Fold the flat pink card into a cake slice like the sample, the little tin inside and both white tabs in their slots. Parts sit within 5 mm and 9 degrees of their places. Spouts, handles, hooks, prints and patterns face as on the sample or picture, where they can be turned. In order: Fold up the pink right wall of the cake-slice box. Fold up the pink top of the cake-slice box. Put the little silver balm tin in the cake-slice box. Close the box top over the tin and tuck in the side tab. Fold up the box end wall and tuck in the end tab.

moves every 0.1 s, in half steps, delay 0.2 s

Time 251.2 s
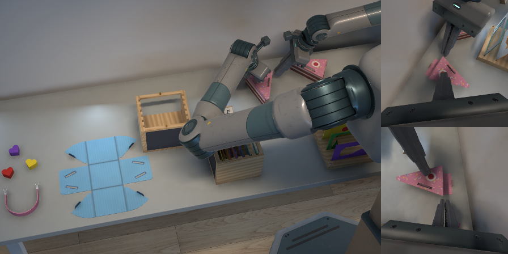C553 R581911626462592509500490600004e690827620 L563902608532586539575502434000e507851506

R465504535511472459500 L511516493509492490500
R462506532513472460500 L507514498
R461508529512474464500 L503510499
R461508523510478470500 L503508499
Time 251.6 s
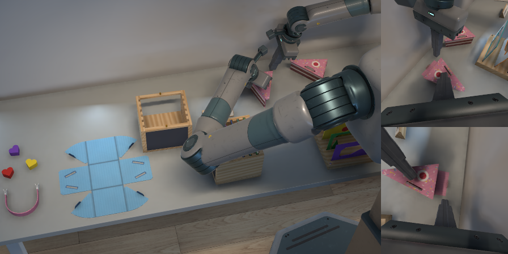C553 R576913632481598510482487597000e672820622 L565904606537579548579500439000e508856495

R465512516508484477500
R472512510505490485500
R479510506
R489508503
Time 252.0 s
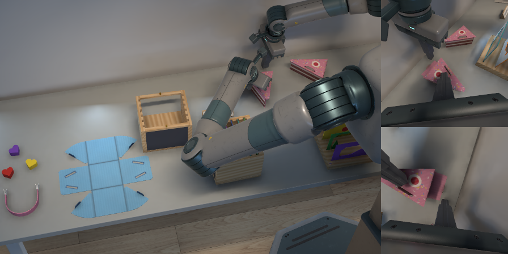C553 R570914636496599513468486594000e654817618 L565904606537578550580500440000e509857494

R496504501
hold
hold
hold
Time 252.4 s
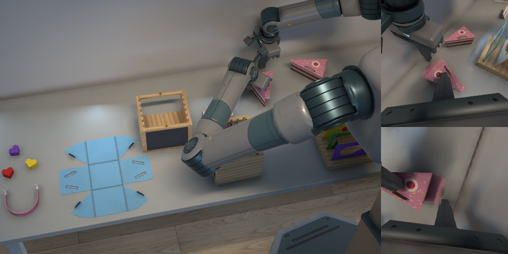C553 R568916636498599514467486593000e648818615 L565904606537578550580500440000e509857494

R501504498502498501500
R499510497
R499512497501498498500
R501512498
R502508494
